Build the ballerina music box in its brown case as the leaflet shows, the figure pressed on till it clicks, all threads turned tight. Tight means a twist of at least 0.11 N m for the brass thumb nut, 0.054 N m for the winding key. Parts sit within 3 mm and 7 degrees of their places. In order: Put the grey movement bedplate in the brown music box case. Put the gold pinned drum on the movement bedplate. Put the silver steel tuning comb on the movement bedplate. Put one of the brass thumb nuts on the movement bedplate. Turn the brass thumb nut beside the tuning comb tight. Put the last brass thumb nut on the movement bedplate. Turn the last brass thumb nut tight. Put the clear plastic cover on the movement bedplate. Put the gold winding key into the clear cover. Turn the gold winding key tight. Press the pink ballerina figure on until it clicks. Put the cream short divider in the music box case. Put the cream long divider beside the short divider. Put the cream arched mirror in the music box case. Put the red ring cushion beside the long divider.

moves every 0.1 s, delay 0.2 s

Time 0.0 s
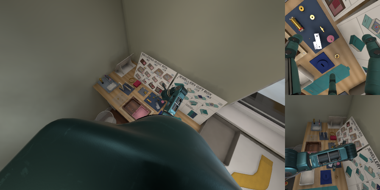C561 R553692346509598516596496474148t500416653i573542653m427542653e528639278

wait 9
R502500499500501500500
R509498493501505500500t500506500i495497500m505497500
R519497486503509499500t500512500i490494500m510494500
R527495479505513499500t500511500i490494500m510494500
R531493473506517499500t500509500i491495500m509495500
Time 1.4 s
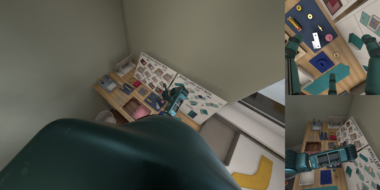C561 R555692344509598516595496469145t500419653i570540653m430540653e528639277

R533491468506519499500t500506500i491495500m509495500
R534490464506520498500t500505500i491495500m509495500
R532489461506521498500t500505500i491495500m509495500
R529488460506521497500t500507500i491495500m509495500
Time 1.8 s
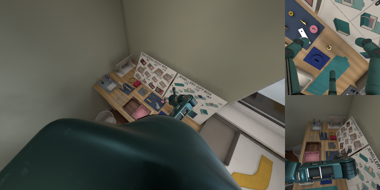C561 R568688333515596522585499447118t500432653i557533653m443533653e527642268

R525487460506521497500t500508500i491495500m509495500
R521486461506520497500t500508500i490494500m510494500
R517487464505517497500t500508500i490494500m510494500
R513488468504515497500t500508500i490494500m510494500
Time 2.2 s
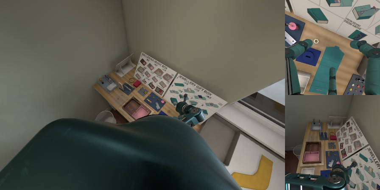C561 R580683317525594524565502424096t500440653i547527653m453527653e523645257

R509490474504513498500t500508500i490494500m510494500
R507491480503510499500t500508500i489494500m511494500
R504495488501505499500t500511500i490494500m510495500
Rt500512500i495497500m505497500
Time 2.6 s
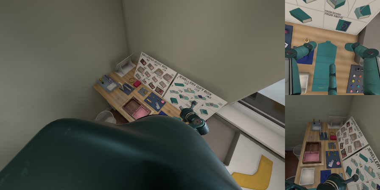C561 R585678304533591525548506413071t500450653i535520653m465520653e517646251

Rt500513500i497498500m503498500
Rt500503499i496497499m505497499
Rt500509497i486492495m514492495
Rt500504500i500500499m500500499
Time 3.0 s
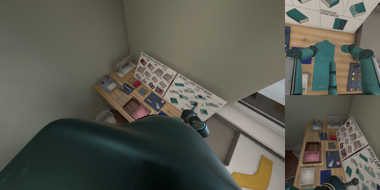C561 R586677302534591524546506411051t500464653i528516653m472516653e516647250

Rt500508499i494497498m506497498 B500500504
Rt500500501i507504502m493504502 B499500510
B499500519
Rt500498501 B498500526
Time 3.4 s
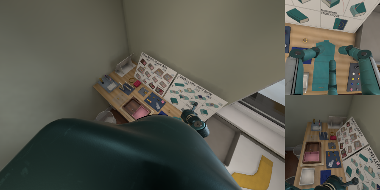C561 R586677302534591524546506411036t500470652i522512651m479512651e516647250

R499500501 B498500534
B497500540
B496500548
B496500554
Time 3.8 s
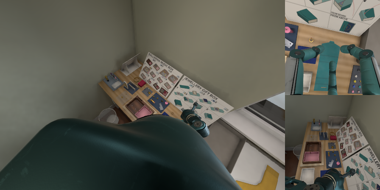C561 R586677302534591524546506411045t500468652i527515652m473515652e516647250

B496500560
B496500565
B495500570
B494500574
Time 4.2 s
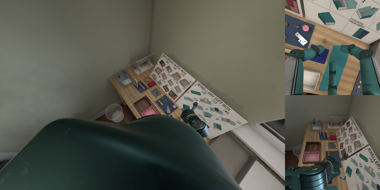C561 R586677302535591524546506411046t500468653i527515652m473515652e516647250

B494500578
R499499500 B494500582
B494500584
B494500587
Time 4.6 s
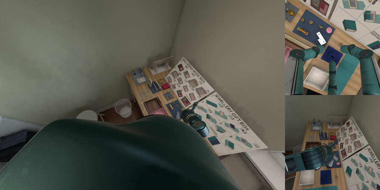C561 R586677302535591524546506411046t500468653i527515652m473515652e516647250

B494500588
B493499589
B493500589
B494500587
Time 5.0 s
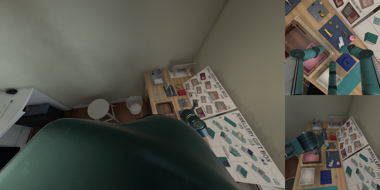C561 R586677302535591524546506411046t500468653i527515652m473515652e516647250

B494500586
B494500584
B494500581
B494500578
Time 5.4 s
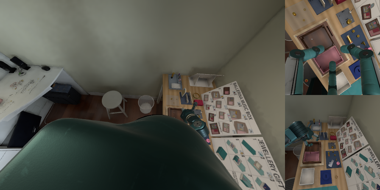C561 R586677302535591524546506411046t500468653i527515652m473515652e516647250

B494500574
B495500569
B495500564
B495500558
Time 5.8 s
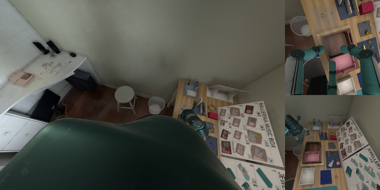C561 R586677302535591524546506411046t500468653i527515652m473515652e516647250

B496500551
B497500544
R501500499 B497500538
B498500530
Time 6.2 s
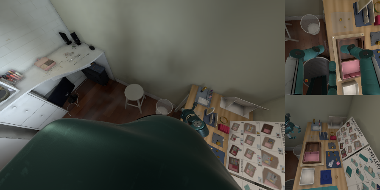C561 R586677302535591524546506411046t500468653i527515652m473515652e516647250

B498500523
B499500515
hold
B504500501
